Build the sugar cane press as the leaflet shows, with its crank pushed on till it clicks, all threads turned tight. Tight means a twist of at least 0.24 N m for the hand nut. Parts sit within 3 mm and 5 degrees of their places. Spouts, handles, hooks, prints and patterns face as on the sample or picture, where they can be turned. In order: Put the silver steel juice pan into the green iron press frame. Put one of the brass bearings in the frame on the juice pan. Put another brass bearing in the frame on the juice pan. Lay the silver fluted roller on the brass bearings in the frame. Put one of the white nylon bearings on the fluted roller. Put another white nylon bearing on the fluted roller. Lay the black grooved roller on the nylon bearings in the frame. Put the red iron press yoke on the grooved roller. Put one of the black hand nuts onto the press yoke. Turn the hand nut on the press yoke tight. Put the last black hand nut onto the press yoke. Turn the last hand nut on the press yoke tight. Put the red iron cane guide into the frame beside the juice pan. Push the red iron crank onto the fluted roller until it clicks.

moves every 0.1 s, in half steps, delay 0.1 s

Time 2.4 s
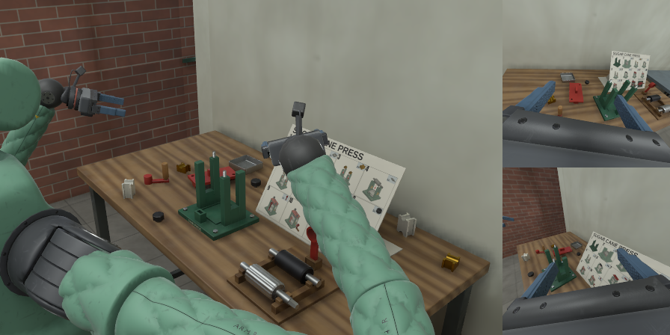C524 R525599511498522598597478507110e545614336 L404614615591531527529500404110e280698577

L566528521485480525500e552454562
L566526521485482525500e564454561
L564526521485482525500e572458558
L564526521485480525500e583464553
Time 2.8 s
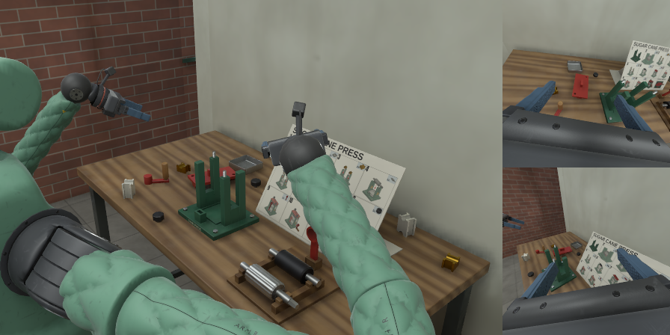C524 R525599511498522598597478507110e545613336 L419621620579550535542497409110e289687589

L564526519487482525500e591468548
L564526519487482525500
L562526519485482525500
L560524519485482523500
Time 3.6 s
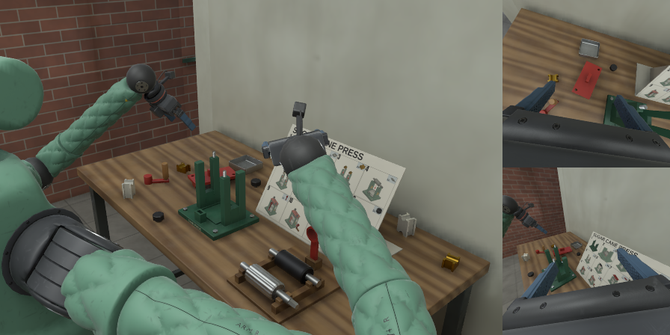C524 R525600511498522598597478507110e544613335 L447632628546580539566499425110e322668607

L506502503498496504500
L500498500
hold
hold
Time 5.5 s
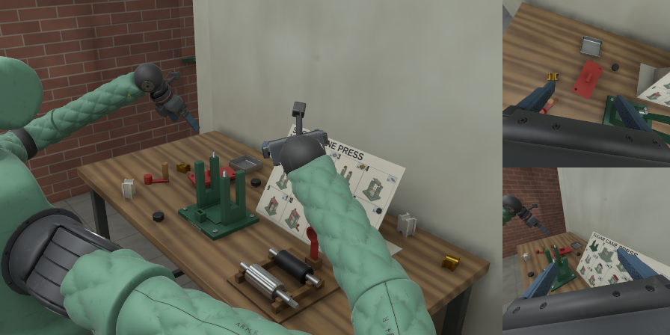C524 R525599511498522598597478507110e544613335 L448633629542582539568500426110e312644613

Le483448504
Le481446504
Re509520513 Le484448502
Le490452501
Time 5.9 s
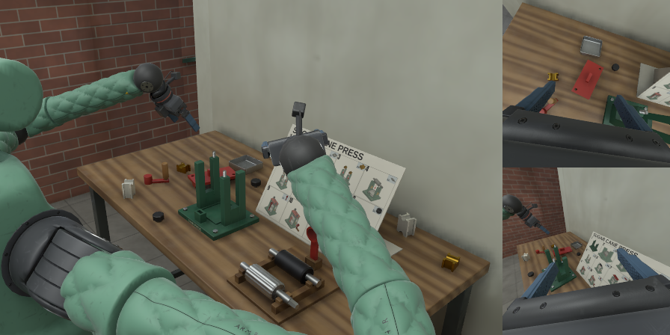C524 R525600511498522598597478507110e544614335 L448633629542582539568500426110e306631614

Le486446500
Re509518513 Le490452499
Re511512513 Le492452499
Le496450498
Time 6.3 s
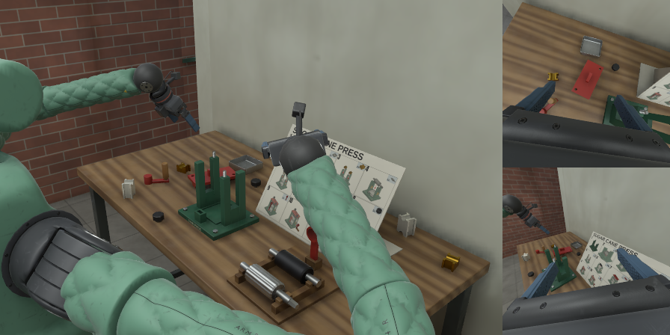C524 R525599511498522598597478507110e545614335 L448633629542582539567500426110e303619614

Re509518513 Le494454497
Le496454498
Le498448496
Le498456496
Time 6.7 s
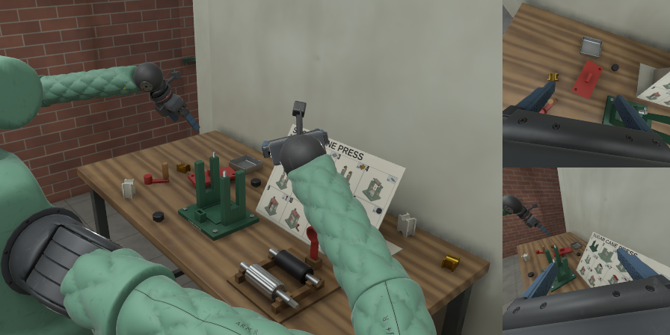C524 R525599511498522598597478507110e544612335 L448633629542582539567500426110e300608613

Le503452494
Le503450494
Le505450492
Le505450492
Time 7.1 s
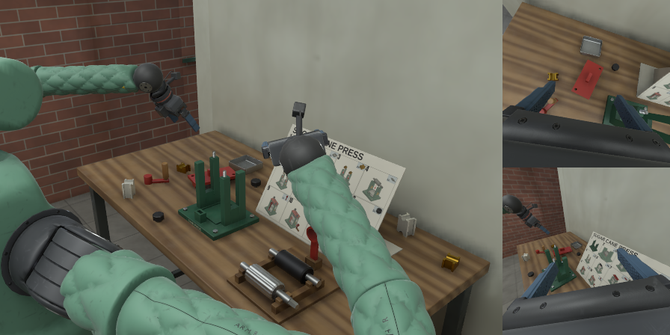C524 R525599511498522598597478507110e544613335 L448633629542582539567500426110e299597611

Le505454492
Le507450491
Le509448489
Le511450489
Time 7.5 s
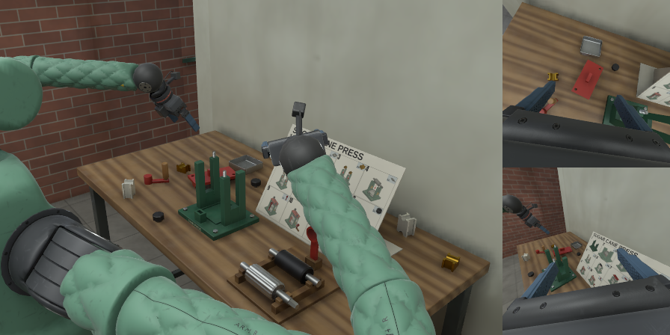C524 R525599511498522598597478507110e544613335 L448633629542582539567500426110e298585609

Le511450489
Le513448487
Le516446486
Le515454488
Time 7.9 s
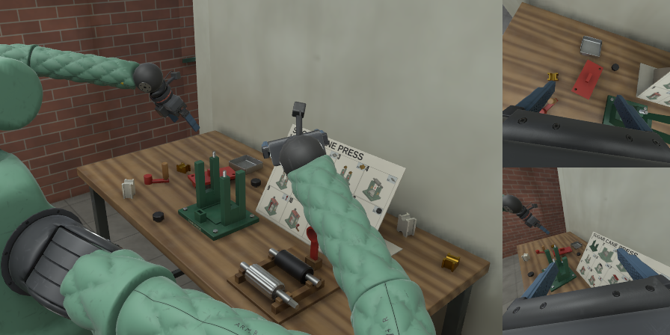C524 R525599511498522598597478507110e544613335 L448633629542582538567500426110e299573605

hold
hold
hold
hold
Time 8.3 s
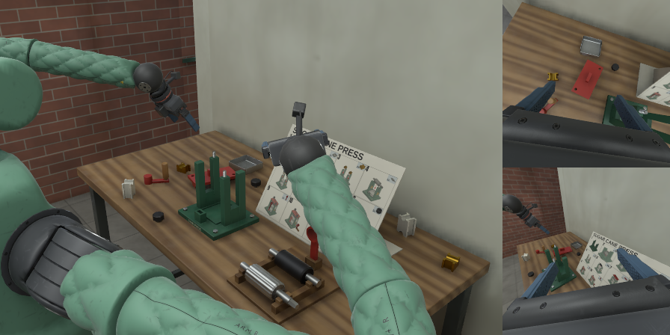C524 R525599511498522598597478507110e544613335 L448633629542582538567500426110e300567603

hold
L503504506500500502481
L512512519496500504462
L524526535491500507500e555502514
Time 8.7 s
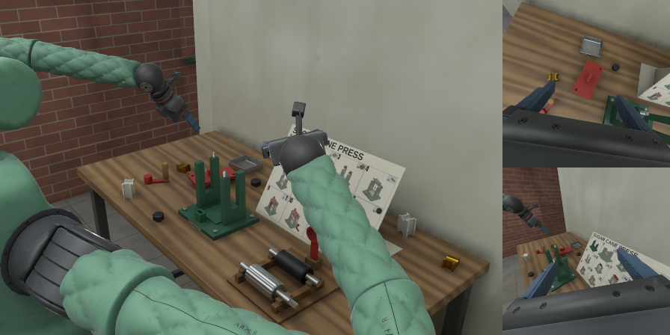C524 R524599511498522598597478507110e544613335 L449634630541583538567500426110e300567603

L535536548489500513460
L542544557486500515467
L545546563486500515466
L545550565486500517500e604526523
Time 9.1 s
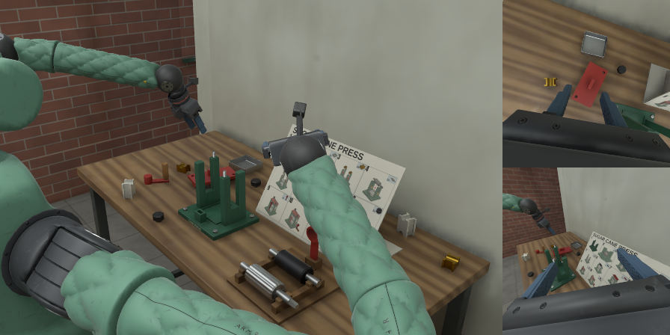C524 R525600511498522598597478507110e545613335 L458643641533590530567500426043e314568607

L545548563486500515491e607528520
L545546563486500515500e609538518
L547548565486500517500e617546515
L549548564486500517500e620552509
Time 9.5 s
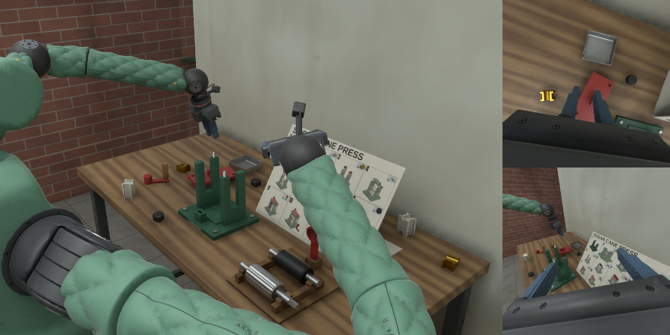C524 R525599511498522598597478507110e544613335 L469654656521596519567500426026e335574610

L549548566486500515500e626560506
L547548565486500515500
L543548563486500515500
L538550554488500515500
